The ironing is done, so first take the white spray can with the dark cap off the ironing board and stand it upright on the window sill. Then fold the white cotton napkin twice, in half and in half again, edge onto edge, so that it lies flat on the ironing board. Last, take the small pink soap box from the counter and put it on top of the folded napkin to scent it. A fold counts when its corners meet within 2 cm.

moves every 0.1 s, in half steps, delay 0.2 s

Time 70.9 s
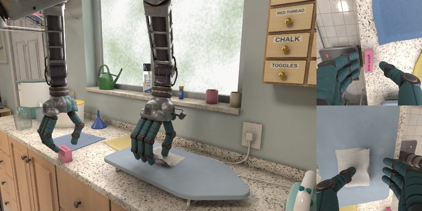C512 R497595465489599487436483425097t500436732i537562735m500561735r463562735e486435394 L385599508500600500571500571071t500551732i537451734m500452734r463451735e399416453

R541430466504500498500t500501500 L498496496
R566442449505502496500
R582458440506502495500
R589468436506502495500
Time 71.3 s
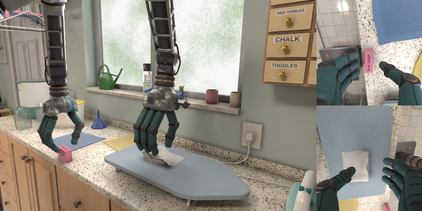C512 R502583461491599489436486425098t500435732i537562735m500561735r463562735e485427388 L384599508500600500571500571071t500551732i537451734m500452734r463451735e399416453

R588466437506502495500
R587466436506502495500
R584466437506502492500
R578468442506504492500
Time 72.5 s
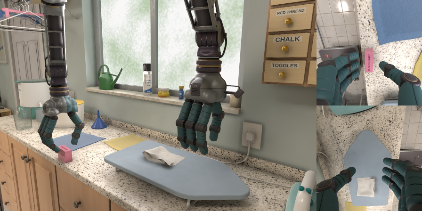C512 R540569436500600500433500426098t500435732i537562735m500561735r463562735e491417358 L385599508500600500571500571071t500551732i537451734m500452734r463451735e399416453

hold
hold
R496496502
hold
hold
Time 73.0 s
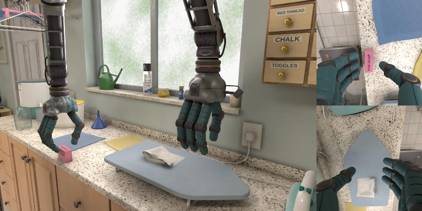C512 R540569436500600500433500426098t500435732i537562735m500561735r463562735e490416359 L385599508500600500571500571071t500551732i537451734m500452734r463451735e399416453

hold
L498510499t500498500i500503500m500503500r500503500
L498526499i500501500m500501500r500501500
R497496500 L497534500500502500500t500498500i500502500m500502500r500502500
L496534502t500495500i500505500m500505500r500505500
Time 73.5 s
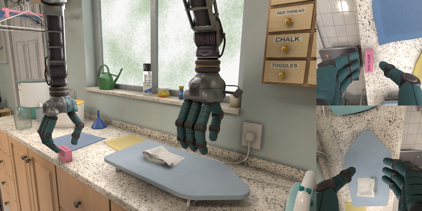C512 R540569436500600500433500426098t500435732i537562735m500561735r463562735e490416359 L385600508500600500571500571070t500551732i537452734m500452734r463452735e399417454

L497530500t500495500
L497526498t500495500i500505500m500505500r500505500
L497514498t500498500i500501500m500501500r500501500
L496502499t500496499i500502500m500502500r500502500
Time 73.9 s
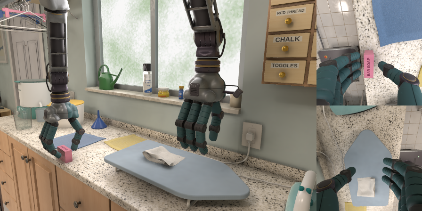C512 R540569436500600500433500426098t500435732i537562735m500561735r463562735e490416359 L384608508499600500571501570061t500547732i537457734m500457734r463457735e400422459

Lt500499500i500501500m500500501r500501500
Lt500497500i500502500m500502500r500502500
Lt500496500i500504500m500504500r500504500
Lt500496500i500504500m500506500r500505500
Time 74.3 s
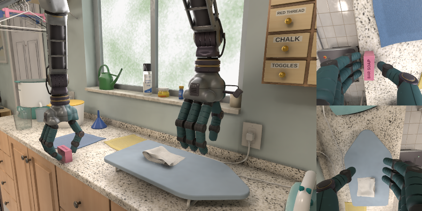C512 R540569436500600500433500426098t500435732i537562735m500561735r463562735e490416359 L384610508500600500571500570056t500543732i537459734m500459735r463459735e399422461

Lt500496500i500504500m500505500r500505500
Lt500496500i500504500m500505500r500505500
Lt500496500i500504500m500505500r500505500
Lt500496500i500504500m500505500r500505500
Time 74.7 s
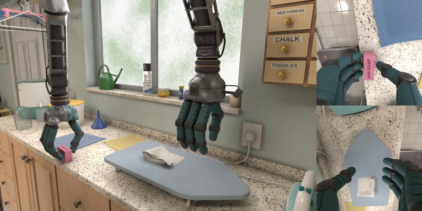C512 R540569436500600500433500426098t500435732i537562735m500561735r463562735e490416359 L384610508500600500571500570047t500539732i537463734m500464735r463464734e399422461

Lt500496500i500504500m500505500r500505500
Lt500496500i500504500m500505500r500505500
Lt500496500i500504500m500505500r500505500
Lt500496500i500504500m500505500r500505500
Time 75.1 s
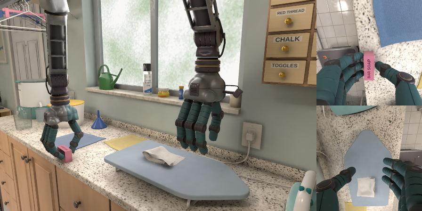C512 R540569436500600500433500426098t500435732i537562735m500561735r463562735e490416359 L384610508500600500571500570036t500534731i537468734m500470735r463470734e399422461

Lt500501500i500504500m500500499r500505500
L498498499i500504500m500500499r500499500
Lt500497499i500499500m500503499r500501499
Lt500493498i500500499m500504499r500502499
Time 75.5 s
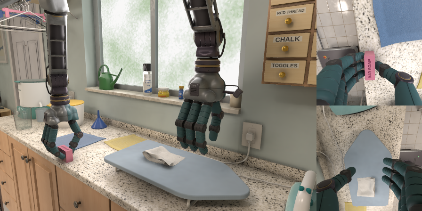C512 R540569436500600500433500426098t500435732i537562735m500561735r463562735e490416359 L384610508500600500571500570031t500533732i537472734m500473735r463474735e399422461

Lt500491498i500501499m500505499r500504499
hold
hold
L498472499i500503499
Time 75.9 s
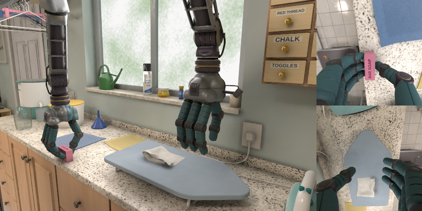C512 R540569436500600500433500426098t500435732i537562735m500561735r463562735e490416359 L385610508500600500571500570030t500532732i537472734m500474734r463474735e399422461

L498442499e511474456
L498410499e510456434
L500392497500502500500e510452424
L513386495500506500500
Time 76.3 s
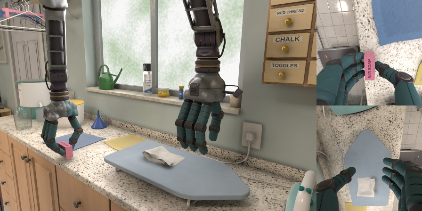C512 R540569436500600500433500426098t500435732i537562735m500561735r463562735e490416359 L385603508500600500571500570030t500532732i537472734m500474734r463474735e399419457

L532394489499512502500
L564422482498524503500
L592452474499534504500
L610480470500538503500
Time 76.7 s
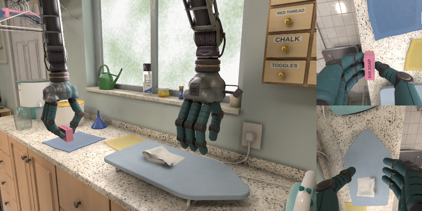C512 R540569436500600500433500426098t500435732i537562735m500561735r463562735e491416359 L389581507501600501576499566030t500531732i537472734m500474734r463474735e398406440

R498496499 L612492469500540500500
L610498470500540500500
R496494499 L608498469498542499500
L609498467500540497500
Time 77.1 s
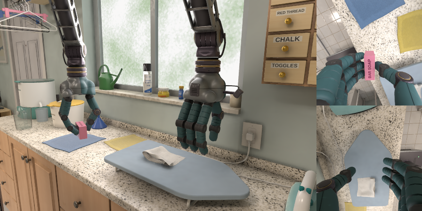C512 R540569436500600500433500426098t500435732i537562735m500561735r463562735e491416359 L411577501499600501590501543030t500532732i537472734m500474734r463474735e404406427

L611496468500540497500
L609496467500540497500
L611496468501540496500
L608496469499540494500e528528485
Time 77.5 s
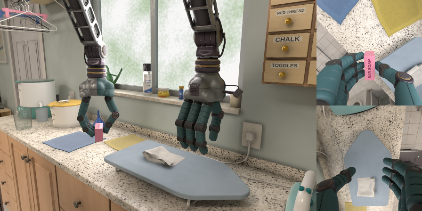C512 R540569436500600500433500426098t500435732i537562735m500561735r463562735e490416359 L435577494498600500599502514030t500532732i537472734m500474734r463474735e411411419

L608496471499540494500e528532488
L610496470500540497500e526532494
L610496470500540497500e526532498
L610496470501540496500e527536500
